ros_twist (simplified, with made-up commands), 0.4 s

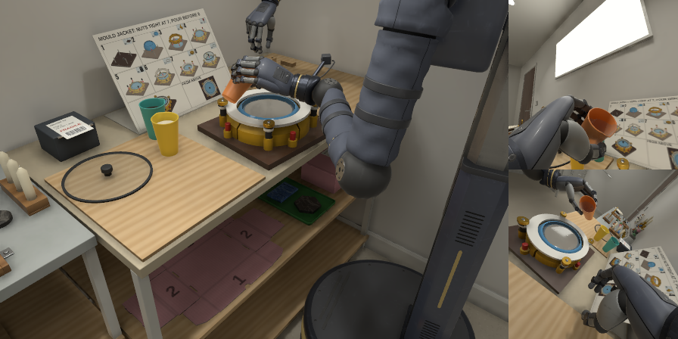R 600 -269 973, 0 0 -100, 14 99 0, 40, tips 14 19 124, 24 74 125, 6 75 125, -10 40 66, -21 39 60. L 483 44 1000, 89 -16 -42, -44 -49 -76, 49, tips 15 -16 124, 21 -81 125, 4 -79 125, -13 -77 122, -28 -76 109. Base. Camera -28 913 1396, 41 -72 -56, -87 -49 -1

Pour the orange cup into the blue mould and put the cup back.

right_twist: {linear: {x: 0.000, y: 0.000, z: 0.000}, angular: {x: 0.00, y: 0.00, z: 0.00}}
right_gripper: {position: 0.041}
right_thumb: {thumb_x: 0.000, thumb_y: 0.000, thumb_z: 0.000}
right_index: {index_x: 0.000, index_y: 0.000, index_z: 0.000}
right_middle: {middle_x: 0.000, middle_y: 0.000, middle_z: 0.000}
right_ring: {ring_x: 0.000, ring_y: 0.000, ring_z: 0.000}
right_little: {little_x: 0.000, little_y: 0.000, little_z: 0.000}
left_twist: {linear: {x: -0.013, y: 0.217, z: -0.047}, angular: {x: -0.47, y: 0.09, z: 0.13}}
left_gripper: {position: 0.034}
left_thumb: {thumb_x: 0.000, thumb_y: 0.000, thumb_z: 0.000}
left_index: {index_x: 0.000, index_y: 0.000, index_z: 0.000}
left_middle: {middle_x: 0.000, middle_y: 0.000, middle_z: 0.000}
left_ring: {ring_x: 0.000, ring_y: 0.000, ring_z: 0.000}
left_little: {little_x: 0.000, little_y: 0.000, little_z: 0.000}
cmd_vel: {linear: {x: 0.000, y: 0.000}, angular: {z: 0.000}}
